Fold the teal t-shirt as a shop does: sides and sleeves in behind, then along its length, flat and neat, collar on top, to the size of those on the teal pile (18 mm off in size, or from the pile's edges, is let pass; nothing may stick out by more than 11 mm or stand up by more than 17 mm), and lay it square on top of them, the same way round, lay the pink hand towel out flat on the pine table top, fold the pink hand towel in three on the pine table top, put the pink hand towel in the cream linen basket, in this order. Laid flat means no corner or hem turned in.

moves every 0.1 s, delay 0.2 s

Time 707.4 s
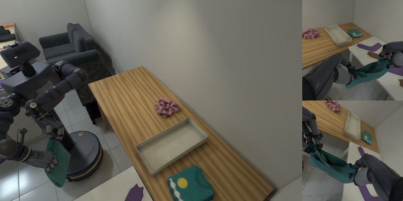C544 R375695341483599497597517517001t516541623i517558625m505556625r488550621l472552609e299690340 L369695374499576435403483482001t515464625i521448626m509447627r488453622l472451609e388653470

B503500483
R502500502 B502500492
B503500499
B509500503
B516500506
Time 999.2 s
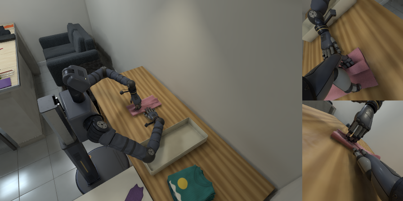C544 R499781486486594532464465586030t556604575i527643596m504653602r482645598l460622585e497733375 L463762509479594526441466573067t515494624i522412625m504412625r488412622l473413610e396707561

Ri500499502 Li499500501
Rm500498504
L500500502
L499499504m500500499
Rr500500501 L499499506
Rm500498502 L498498506
L497497507
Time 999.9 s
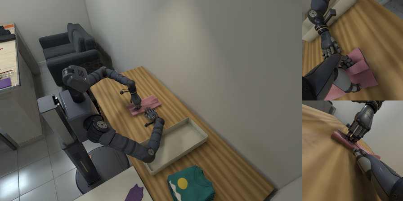C544 R499781486486594532464465586030t556604575i527643597m504653602r483645598l460622585e497733375 L463762510479594526441466573067t515494624i521412626m505412626r488412622l473413610e395706561

L496496507
Rr500499500 L495496507
Ri501499501m500497503 L495496506
Rr500500499 L496497506
Rr500499500 L497498506
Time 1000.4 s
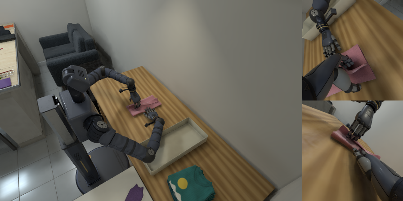C544 R499781486486594532464465586030t556604575i527643597m504654602r483645598l460622585e497733375 L461760514479594526441466573067t515494624i521412626m505412625r488412622l473413610e392706563

L498498505
L498499503
Rr500499502
Ri500500501r500498503
Rr500499502 L500500501
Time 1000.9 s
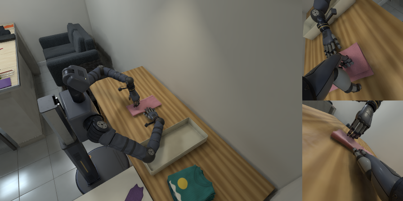C544 R499781486486594532464465586030t556604575i527643597m504653602r483645596l460622585e497733375 L459759516479594526441466573067t515494624i521412626m505412625r488412622l473413610e389705564

hold
Ri501500500
Ri501501499
L500499499
L499499496499500500500
Ri500500499r499499501 L499498494498501499500
